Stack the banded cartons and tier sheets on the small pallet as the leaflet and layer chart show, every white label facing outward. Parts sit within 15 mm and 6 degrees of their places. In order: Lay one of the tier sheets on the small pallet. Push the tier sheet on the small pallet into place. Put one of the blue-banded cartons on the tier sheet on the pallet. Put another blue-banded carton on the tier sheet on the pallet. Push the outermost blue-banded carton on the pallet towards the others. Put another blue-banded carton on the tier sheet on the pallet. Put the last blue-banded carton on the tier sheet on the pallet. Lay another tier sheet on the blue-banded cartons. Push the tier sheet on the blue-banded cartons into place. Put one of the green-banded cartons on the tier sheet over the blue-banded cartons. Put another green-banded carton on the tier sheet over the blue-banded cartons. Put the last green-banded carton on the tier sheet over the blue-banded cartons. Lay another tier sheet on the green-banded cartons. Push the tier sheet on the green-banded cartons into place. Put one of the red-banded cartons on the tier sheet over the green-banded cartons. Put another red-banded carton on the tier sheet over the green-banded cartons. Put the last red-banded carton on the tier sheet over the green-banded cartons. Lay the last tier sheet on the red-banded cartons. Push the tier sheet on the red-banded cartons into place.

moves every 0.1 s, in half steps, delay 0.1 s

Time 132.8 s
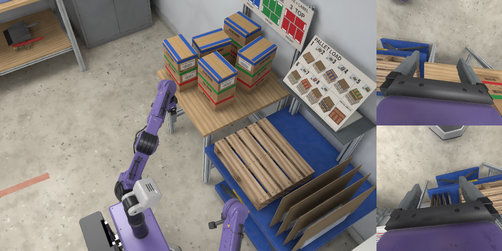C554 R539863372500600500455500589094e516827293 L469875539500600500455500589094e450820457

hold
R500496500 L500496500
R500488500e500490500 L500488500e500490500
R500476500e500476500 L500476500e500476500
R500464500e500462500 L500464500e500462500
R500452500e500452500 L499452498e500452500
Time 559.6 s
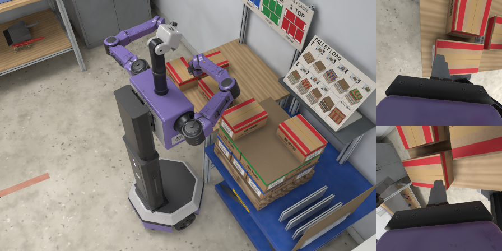C554 R499892632477587545539550423000e545821535 L471892687540591494536478410000e386835635

R499528498
L499510498
R502502499 L500502500e498490501
Le500492500
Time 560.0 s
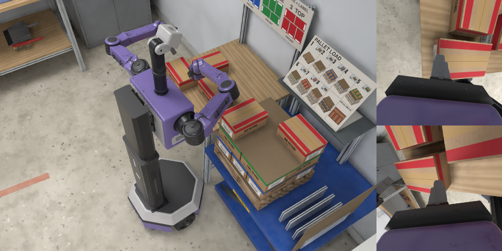C554 R499897632477587545539550423000e545823535 L471897687540591494536478409000e386835635

hold
hold
R496510502 L496508500500498500500
R493522503500498500500 L488522498
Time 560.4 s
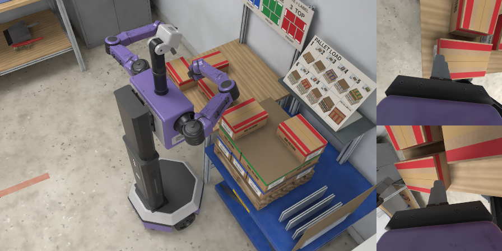C554 R499897632477587545539550423000e545823535 L471897687540591494536478409000e386834635

R487546505 L482546499497496499500
R485564506500496500500 L480564498
R486574508 L486574497
R490570508 L495570493500498500500
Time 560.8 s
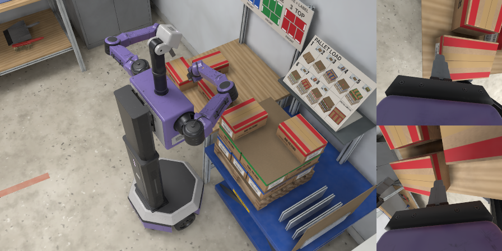C554 R497905633477587544540550423000e543829537 L469904687541591494538477410000e386835635

R495552509 L502552490
R497532508 L504530490
R493514514 L508512484
R488504518 L510504478
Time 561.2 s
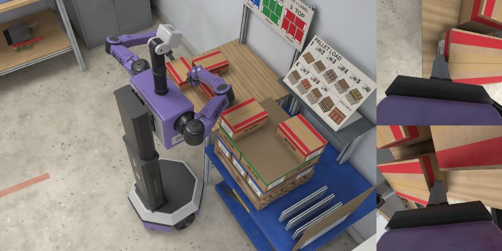C554 R496913634477587544541550424000e540835539 L469913686541591494539477411000e387835636

L509500481
R492498512
L509500485
hold
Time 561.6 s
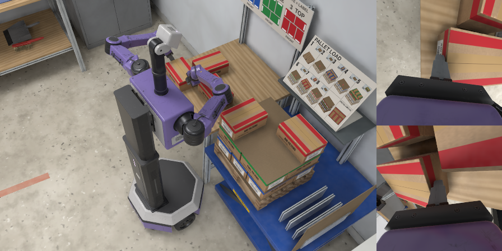C554 R495914636477587543541549423000e539835540 L469913684540591496539479411000e386835635

hold
R495492509 L508492488
R495480509 L508482488
R495460509 L506462489
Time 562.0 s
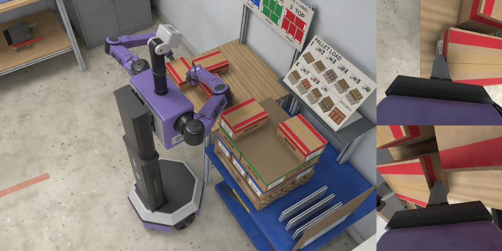C554 R495913636477588543541548423000e538835540 L469912684540592496540479411000e386835635

R494438507 L505442487
R494420507 L505422487
R492408506e507448495 L508410488
R492402508e507444491 L508402488
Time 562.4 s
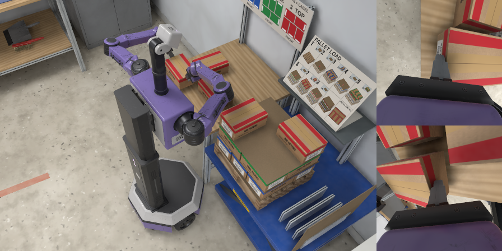C554 R495904636478587543541548423000e540830539 L469904684540592496540479411000e384835634

R492398508 L508400488
R492398508 L508400488
R492398506 L508400488
R493398505 L508400488
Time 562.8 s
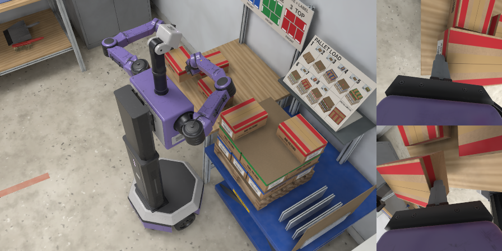C554 R495886636478588543541548423000e541819537 L469886684540592496540479411000e383835632

R494398507 L506400489
R494398507 L506400489
R492398508 L506400489
R493398505 L508400488
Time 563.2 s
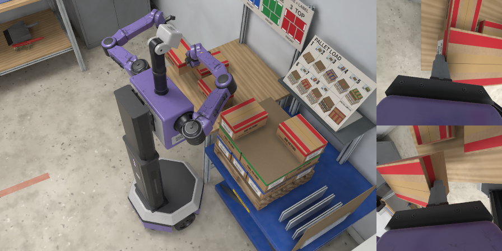C554 R495870636478588543541548423000e541811536 L469870684540592496540479411000e384834633

R493398505 L508398488
R493398505 L508400488
R493398505 L506400489
R493400505 L508400488
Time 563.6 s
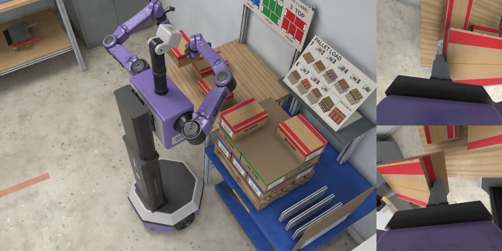C554 R495854636478587543541548423000e539805534 L469854684540592496540479411000e387832636

R497402503 L509402485
R503412492 L516412476
R512426478501500502500 L525426461
R527448456e529468460 L539448438
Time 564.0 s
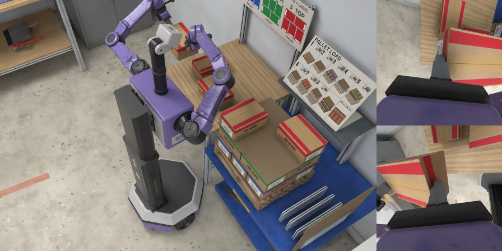C554 R496840634478588543541548423000e538799532 L470840683540592496540479411000e391830639

R541468437498498501500e548472443 L551464420
R552482422 L562480405
R557490413498498501500 L567490396497502497500
R559496408498500501500 L569496391
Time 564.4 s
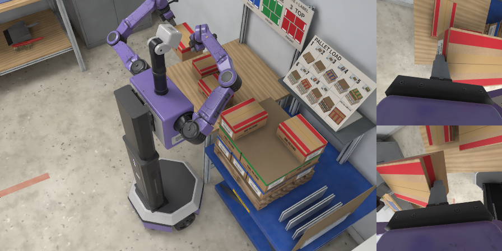C554 R505836622479589541542547422000e547794521 L479836671540592496540479411000e393829640

R561498407498500501500 L569496389
R559498408498498501500 L569496389
R561498407497498499500 L569496391
R561498407496498500500 L569498391497502497500
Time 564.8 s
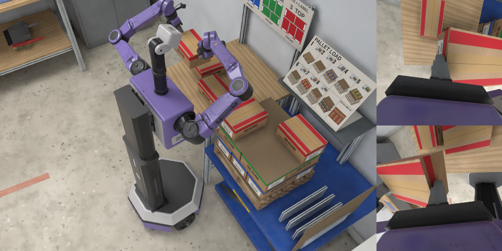C554 R515836606480590539543544421000e557793506 L489835655540592496540479411000e396827642

R561498407 L569498391
R559496408497498499500 L567498390
R558496406497498499500 L567498390e556480524
R558496406497498499500 L567498390
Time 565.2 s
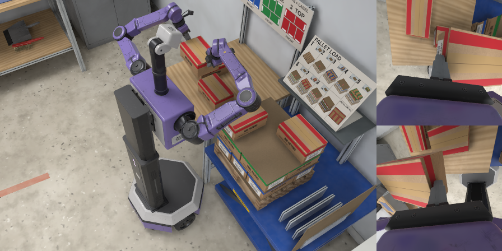C554 R526836590481591537544541420000e563794490 L500835638540592497541479411000e404823646

R559498408497500499500 L568498392
R561498407497500499500 L568498392497502497500
R562498409497500499500 L568498392
R563498411497498499500 L569498395
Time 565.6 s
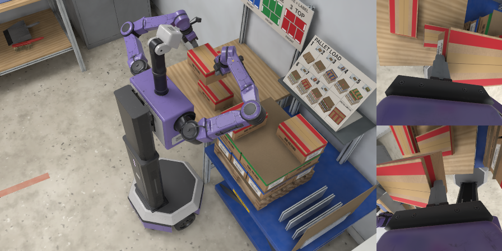C554 R537836574482592534544539419000e566796474 L510835622539592496541479411000e416819649

R567498416497498499500 L573498400e602476512
R576498427497498499500 L582498412
R585498439497498499500 L593498422
R594498450497498499500 L602498434
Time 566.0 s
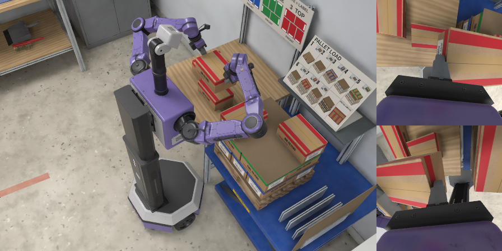C554 R550835560483593532545536418000e565800460 L523835608539592497541479411000e433814650

R599498457496498500500 L607498440
R600498460 L611498443
R601496462497500499500 L611498445496500495500
R601498462497500499500 L611498445
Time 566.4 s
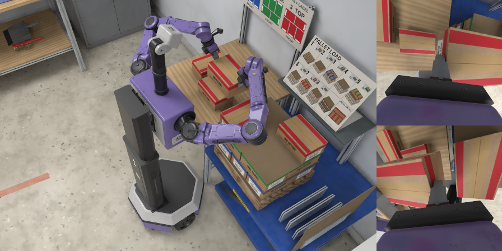C554 R567836552484594529546533418000e565802455 L540835600539592496541479411000e452810647

R604498463497500499500 L611498445
R604498463497498499500 L613496444
R604498463497498499500 L613496444
R601496462497498499500 L613496444
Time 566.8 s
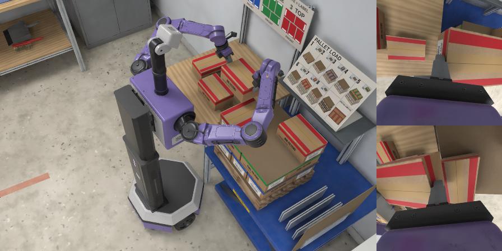C554 R585836545485596526547530417000e564802454 L558836593539592496542479412000e468807639

R599496463 L611496445
R600496465499498498500 L611498445
R600496465499498498500 L611496445
R600496465497498497500 L611498443
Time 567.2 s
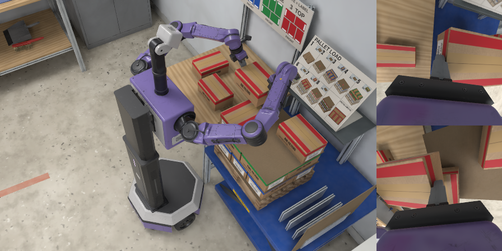C554 R603836537487596523548527416000e565801456 L576836586539592496542479412000e483806626

R596498466 L607498445
R585502471497500499500 L596502449
R569506478 L581506455
R547508487 L557508465
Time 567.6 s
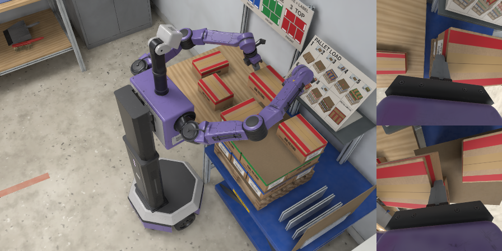C554 R619836531488597520548524415000e566801463 L592836579539592496542479412000e494806610

R524506496502498499500 L535508475
R506502504 L516504480498500496500
L507502486
hold
